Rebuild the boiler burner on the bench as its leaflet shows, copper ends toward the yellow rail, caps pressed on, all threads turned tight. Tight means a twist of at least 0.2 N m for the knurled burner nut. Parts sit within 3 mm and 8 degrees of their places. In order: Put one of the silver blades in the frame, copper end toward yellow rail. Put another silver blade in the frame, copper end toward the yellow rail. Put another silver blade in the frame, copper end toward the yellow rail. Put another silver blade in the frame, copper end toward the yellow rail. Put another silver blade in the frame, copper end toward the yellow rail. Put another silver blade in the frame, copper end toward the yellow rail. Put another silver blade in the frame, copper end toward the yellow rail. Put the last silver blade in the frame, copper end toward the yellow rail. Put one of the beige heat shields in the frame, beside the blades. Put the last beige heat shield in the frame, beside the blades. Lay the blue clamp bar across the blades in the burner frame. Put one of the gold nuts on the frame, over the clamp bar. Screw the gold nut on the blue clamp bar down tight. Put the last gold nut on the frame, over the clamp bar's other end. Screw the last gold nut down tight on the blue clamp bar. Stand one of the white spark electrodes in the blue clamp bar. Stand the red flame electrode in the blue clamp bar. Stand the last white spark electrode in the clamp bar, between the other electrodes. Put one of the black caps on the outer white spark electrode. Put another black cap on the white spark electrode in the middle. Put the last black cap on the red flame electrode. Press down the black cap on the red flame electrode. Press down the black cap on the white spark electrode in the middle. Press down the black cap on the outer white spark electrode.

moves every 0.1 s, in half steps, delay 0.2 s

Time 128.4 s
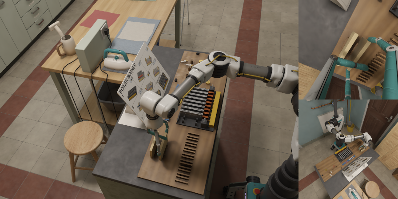C548 R487779430500600500595500468121t500553654i564535702m435536701e563707482

R515390518500506500500e514446510
R529390546500514500500e525444538
R547416581500526500500e539456578
R565452610500536498500e553478610
R574482625500544498500e567490622
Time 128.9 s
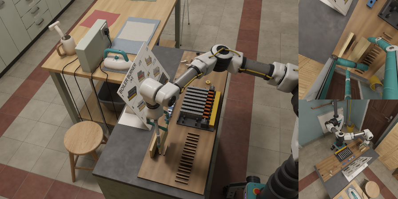C548 R489759434500600500593500464121t500553654i564535702m435536701e567696487

R578494628500550498500e573496621
R578498626500554498500
R579496622500558498500
R578496618500560498500
R580496615502560498500e590506589
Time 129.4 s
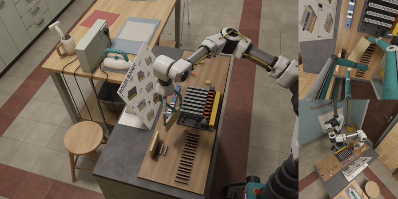C548 R503756459499600500578500438121t500553654i564535702m435536701e580694509

R580496613502560498500e592502581
R582498613502562498500
R583496611500562498500
R583498611500562498500
R583496611500560498500e600520559
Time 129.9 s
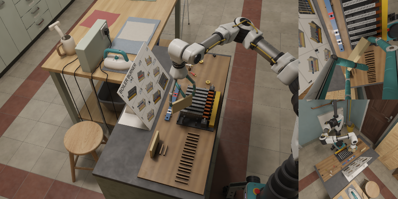C548 R521756487500600500539500408121t500553654i564535702m435536701e604696532

R583496609502558498500e603520552
R585496608502556498500e604520546
R585498608502552498500e603522540
R583498611500548500500
R580504605502542498500
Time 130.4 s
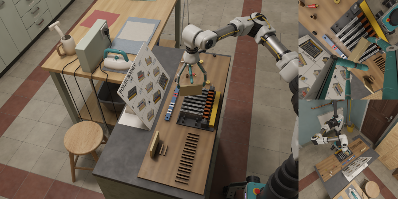C548 R539756511500600500495500400121t500553654i564535702m435536701e627700543

R565522586502532500500
R546542563502522498500
R527550534
R513546514500506500500
R504528501
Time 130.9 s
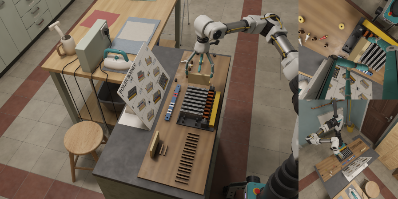C548 R553759530500600500471500404121t500553654i564535702m435536701e641706547

hold
hold
hold
hold
R502502498
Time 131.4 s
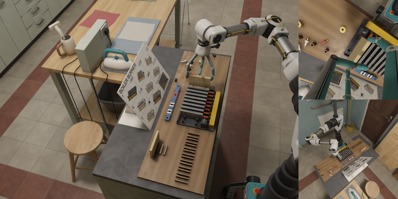C548 R554766532500600500468500405121t500553654i564535702m435536701e643708548

R501506496
R501510496502498498500
R501510496
R502512498
R504512497
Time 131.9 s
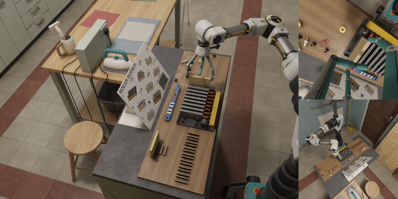C548 R554767532501600500469500405121t500553654i564535702m435536701e643709548

R504512497
R504510497
R502510498
R504510497
R504512497
